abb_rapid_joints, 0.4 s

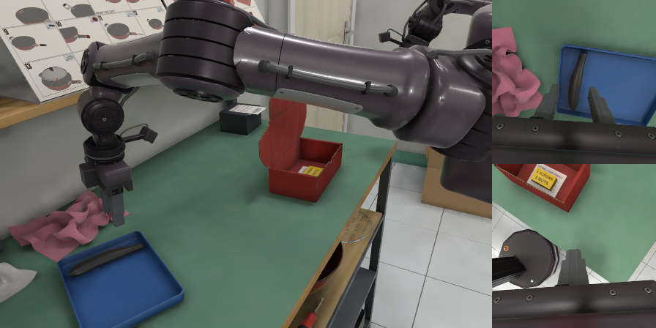R joints 130 87 -117 120 -76 20 76, 427 -298 177, 21 39 -90, 80 -60 -8, 0. L joints 114 47 -131 64 -71 20 9, 590 451 107, 10 5 -99, -99 13 -9, 42. Torso joints 715. Base. Camera -52 694 512, 65 -61 -44, -70 -71 -5
T_ROB_R: MoveAbsJ [129.7,86.7,-116.9,119.7,-75.8,20.2,75.7], vmax, fine, tool0;
T_ROB_R: g_MoveTo 0.0;
T_ROB_L: MoveAbsJ [113.8,47.2,-131.2,64.2,-70.7,20.0,8.9], vmax, fine, tool0;
T_ROB_L: g_MoveTo 41.8;
Set_torso [715.0];
Set_base [0.0,0.0,0.0];

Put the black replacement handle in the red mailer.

T_ROB_R: MoveAbsJ [129.7,86.9,-116.8,119.8,-75.9,20.2,75.6], vmax, fine, tool0;
T_ROB_R: g_MoveTo 1.5;
T_ROB_L: MoveAbsJ [105.9,47.3,-128.1,54.4,-67.7,19.8,-0.5], vmax, fine, tool0;
